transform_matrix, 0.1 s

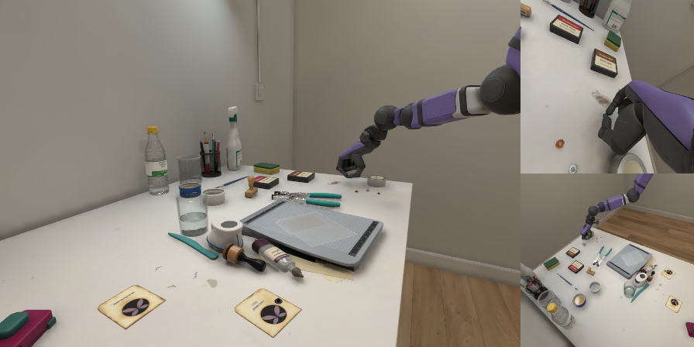R 455 -347 22, -3 11 -99, 91 -41 -7, 0, tips 17 38 104, 19 56 103, 7 33 75, -8 29 69, -17 31 61. Base. Camera 264 610 282, 48 -84 -25, -87 -49 -2
matrix: 0.413 0.910 -0.027 0.455 0.907 -0.408 0.109 -0.347 0.088 -0.070 -0.994 0.022; gripper: 0.000; thumb: 0.017 0.038 0.104; index: 0.019 0.056 0.103; middle: 0.007 0.033 0.075; ring: -0.008 0.029 0.069; little: -0.017 0.031 0.061
base: 0.000 0.000 0.000

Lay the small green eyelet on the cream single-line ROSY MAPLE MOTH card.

matrix: 0.412 0.911 -0.029 0.460 0.907 -0.407 0.111 -0.334 0.089 -0.071 -0.993 0.070; thumb: 0.017 0.040 0.102; index: 0.020 0.054 0.102; middle: 0.007 0.033 0.077; ring: -0.008 0.030 0.068; little: -0.017 0.031 0.063
